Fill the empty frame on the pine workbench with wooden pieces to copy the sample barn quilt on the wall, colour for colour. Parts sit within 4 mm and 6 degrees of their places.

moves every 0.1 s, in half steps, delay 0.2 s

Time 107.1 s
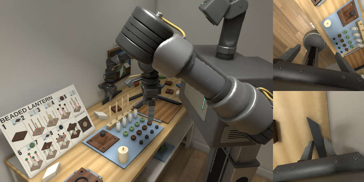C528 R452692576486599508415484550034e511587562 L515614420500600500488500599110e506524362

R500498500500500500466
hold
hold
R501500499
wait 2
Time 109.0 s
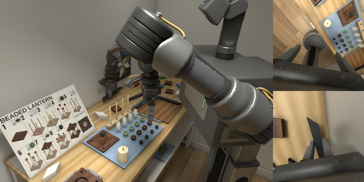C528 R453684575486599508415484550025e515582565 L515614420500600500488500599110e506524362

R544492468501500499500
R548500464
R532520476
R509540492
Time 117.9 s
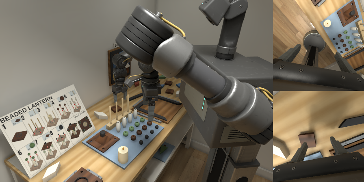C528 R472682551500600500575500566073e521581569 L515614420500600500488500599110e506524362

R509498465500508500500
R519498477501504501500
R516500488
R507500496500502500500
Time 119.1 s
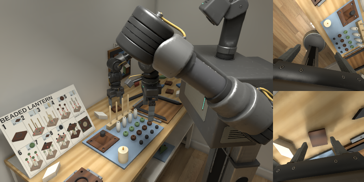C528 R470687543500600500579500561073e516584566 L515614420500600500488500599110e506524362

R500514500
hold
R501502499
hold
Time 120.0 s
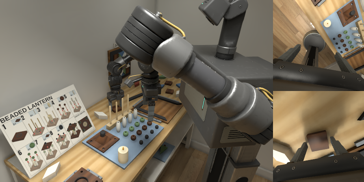C528 R470691543500600500579500561073e516586565 L515614420500600500488500599110e506524362

R500500500500500500460
R500500500500500500490
R500500500500500500490
R500488500500498500490e501488501
R501466499e505476506
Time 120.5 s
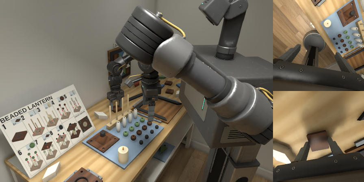C528 R470691544500600500579500561058e516586565 L515614420500600500488500599110e506524362

R513444505
R538432517500496500500
R568440533500492500500
R599466548499486499500
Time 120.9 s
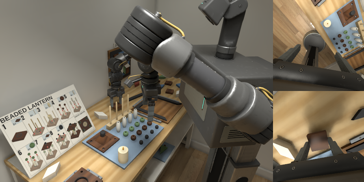C528 R473681545500600500578500562058e521581569 L515614420500600500488500599110e505524362

R615488557499484499500
R619498559500484500500
R619500559500484500500
R619500559500484500500
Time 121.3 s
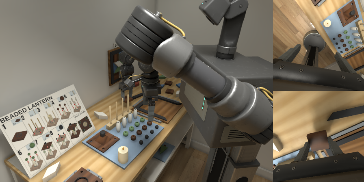C528 R495676556500600500571500570058e544579579 L515614420500600500488500599110e505524362

R619498559500484500500e634506513
R621500557501484499500e638504506
R617500556499484499500e629502495
R610502554499484499500e619494488
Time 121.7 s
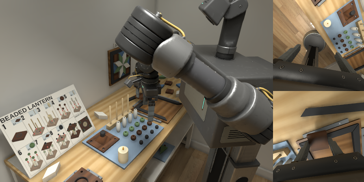C528 R520676568499600500563500578058e572580582 L515614420500600500488500599110e506524362

R593510545500488500500e597500484
R567524531501492499500
R539530519501494499500
R515528508
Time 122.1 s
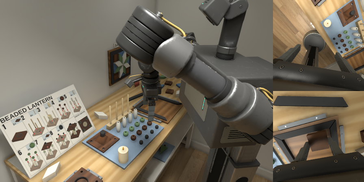C528 R539679577500600500555500583058e592580579 L516614420500600500488500599110e506524362

R501518501
hold
hold
hold
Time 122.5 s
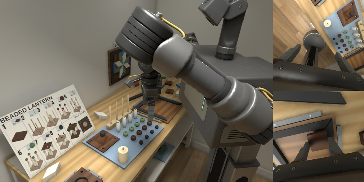C528 R541683578500600500554500584058e592580579 L515614420500600500488500599110e506524362

hold
R499504501
R499510501
R499518501
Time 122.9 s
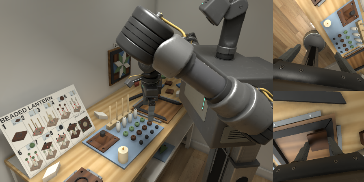C528 R541683578500600500554500584058e592580579 L515614420500600500488500599110e506524362

R500524500
R500522500
R499516499
R499510499
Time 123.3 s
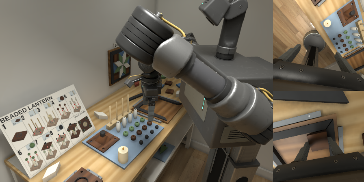C528 R541687578500600500554500584058e589581580 L515614420500600500488500599110e506524362

R501506499
R500502503
R500500506
hold
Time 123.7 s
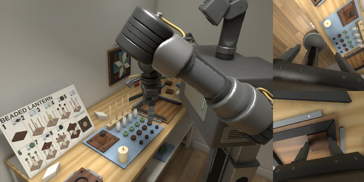C528 R540689578500600500554500584058e588581580 L515614420500600500488500599110e506524362

hold
hold
R500500500500500500510
R500500500500500500509
hold
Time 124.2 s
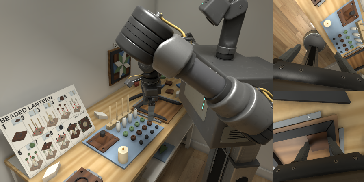C528 R540689579500600500554500584058e588581580 L515614420500600500488500599110e506524362

hold
R500488503
R500468506500496500500e519496497
R499460528500480500500e519492497
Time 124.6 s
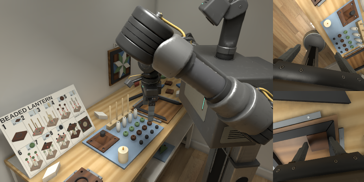C528 R540688579500600500554500584067e588581580 L515614420500600500488500599110e506524362

R496468564500456500500e504484499
R495480595500434500500e483484505
R492492616500420500500e464484508
R491498623500414500500e447488511
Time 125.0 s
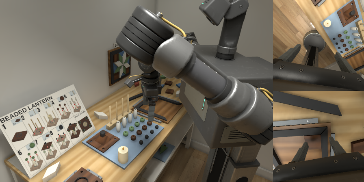C528 R540682591500600500529500596067e589578580 L515614420500600500488500599110e506524362

R491500626500414500500e430492510
R491498623501416501500e422500507
R492500616501420501500
R493498602503428500500
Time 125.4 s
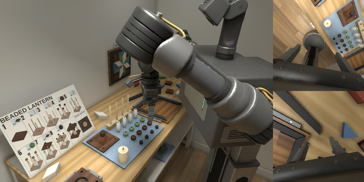C528 R538682616500600499469501595067e576577582 L515614420500600500488500599110e506524362

R495500583503442500500
R496500561503458500500
R497500538501472499500
R499500520501484499500
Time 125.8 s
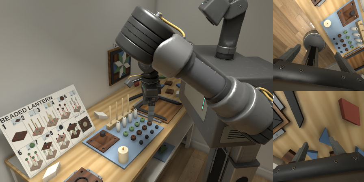C528 R537681634500600499432500574067e559581582 L515614420500600500488500599110e506524362

hold
hold
hold
R500516500500502500488
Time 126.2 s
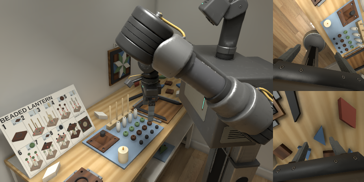C528 R537682637500600500427500569067e556582581 L515614420500600500488500599110e506524362

R500532500500504500500
R499538499
R500534500
R500524500
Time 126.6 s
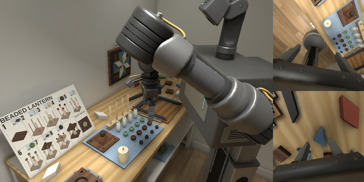C528 R537687637500600500429501570055e554584581 L515614420500600500488500599110e506524362

R501514499
hold
hold
hold
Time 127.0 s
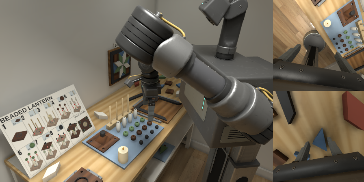C528 R537691636500600500429501570055e552586580 L515614420500600500488500599110e506524362

R500500500500500500460
R500500500500500500460
R500500500500500500460
R500498500500500500460
R500500500500500500490
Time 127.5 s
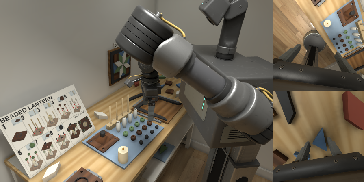C528 R537691637500600500429500570041e552586580 L515614420500600500488500599110e506524362

R500500500501500501490
R500488500501500501490
R500466500
R506450480500512500500
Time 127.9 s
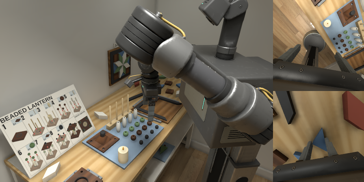C528 R537690637500600500429500570040e553585580 L515614420500600500488500599110e506524362

R518444448499530499500
R528452412499548499500
R536472388497562500500
R539488377497572500500
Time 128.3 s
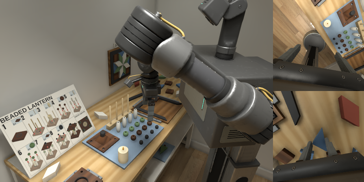C528 R539681630500600501439499579040e569577582 L515614420500600500488500599110e506524362

R539498371497576500500
R536500371499576501500
R538502370499576501500
R538500373497576500500
